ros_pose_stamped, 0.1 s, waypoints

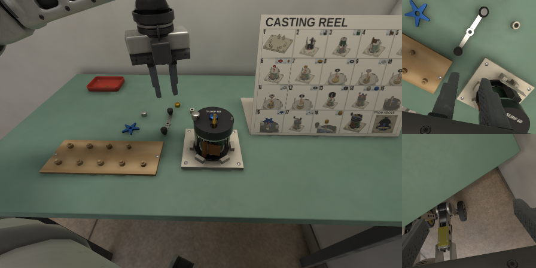R 400 -357 1075, 0 0 -100, 0 -100 0, 110. L 409 234 996, 0 0 -100, 63 -78 0, 27. Base. Head 22 45. Camera 115 30 1204, 65 26 -71, 37 -93 0
right_pose: {position: {x: 0.4001, y: -0.3568, z: 1.0754}, orientation: {x: -1.000, y: 0.000, z: 0.000, w: 0.000}}
right_gripper: {position: 0.1100}
left_pose: {position: {x: 0.4093, y: 0.2337, z: 0.9961}, orientation: {x: 0.943, y: 0.332, z: -0.001, w: 0.002}}
left_gripper: {position: 0.0267}
base: {forward: 0.0000, left: 0.0000, turn_left: 0.000}
head: {pan: 0.379, tilt: 0.790}

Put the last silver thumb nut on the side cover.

right_pose: {position: {x: 0.4001, y: -0.3566, z: 1.0746}, orientation: {x: -1.000, y: 0.000, z: 0.000, w: 0.000}}
left_pose: {position: {x: 0.4176, y: 0.2615, z: 0.9905}, orientation: {x: 0.890, y: 0.456, z: 0.000, w: 0.002}}
base: {forward: -0.0002, left: 0.0000, turn_left: 0.000}
